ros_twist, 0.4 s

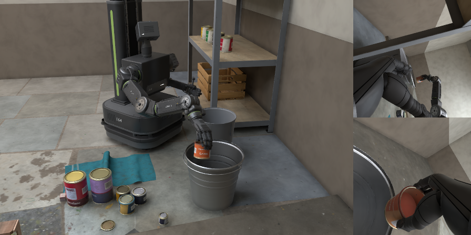R 731 -409 343, 11 -26 -96, 94 -28 18, 63, tips 13 4 105, 18 79 106, 3 80 105, -11 78 102, -23 77 91. L 242 230 323, 12 -89 44, -98 -3 21, 81, tips 13 10 103, 18 -89 104, 3 -89 105, -11 -90 102, -24 -88 86. Camera 1400 -1494 1047, -55 73 -41, 80 60 0

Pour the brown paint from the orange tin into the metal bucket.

right_twist: {linear: {x: 0.009, y: 0.069, z: -0.006}, angular: {x: -0.62, y: 0.03, z: 0.22}}
right_gripper: {position: 0.048}
right_thumb: {thumb_x: 0.001, thumb_y: 0.005, thumb_z: -0.003}
right_index: {index_x: 0.000, index_y: 0.003, index_z: -0.002}
right_middle: {middle_x: 0.000, middle_y: 0.000, middle_z: 0.000}
right_ring: {ring_x: 0.000, ring_y: 0.000, ring_z: 0.000}
right_little: {little_x: 0.000, little_y: 0.000, little_z: 0.000}
left_twist: {linear: {x: 0.000, y: 0.000, z: 0.000}, angular: {x: 0.00, y: 0.00, z: 0.00}}
left_gripper: {position: 0.081}
left_thumb: {thumb_x: 0.000, thumb_y: 0.000, thumb_z: 0.000}
left_index: {index_x: 0.000, index_y: 0.000, index_z: 0.000}
left_middle: {middle_x: 0.000, middle_y: 0.000, middle_z: 0.000}
left_ring: {ring_x: 0.000, ring_y: 0.000, ring_z: 0.000}
left_little: {little_x: 0.000, little_y: 0.000, little_z: 0.000}
